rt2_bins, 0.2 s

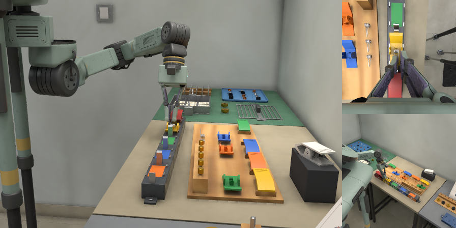R 554 -108 71, -11 -28 -95, -94 34 1, 6. Base. Camera 287 -1147 350, 24 94 -25, 97 -25 1

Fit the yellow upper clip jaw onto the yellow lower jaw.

0 130 122 140 130 127 128 161 128 128 128
